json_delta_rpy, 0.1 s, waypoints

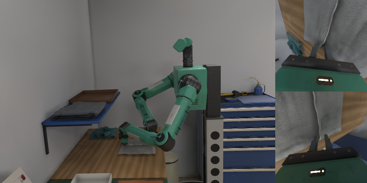R 336 80 36, -1 -55 -84, 0 -84 55, 24. L 549 64 35, 13 -63 -76, 0 77 -64, 24. Base. Camera 307 1869 753, 7 -98 -18, -100 -6 -5

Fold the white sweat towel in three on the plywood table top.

{"right": {"position": {"x": 0.7, "y": 15.4, "z": 5.5}, "rotation": {"roll": 0.2, "pitch": -0.2, "yaw": 0.0}}, "left": {"position": {"x": -0.5, "y": 15.4, "z": 4.7}, "rotation": {"roll": -0.1, "pitch": -0.1, "yaw": 0.0}}, "base": {"forward": 0.1, "left": -0.4, "turn_left": 0.0}}
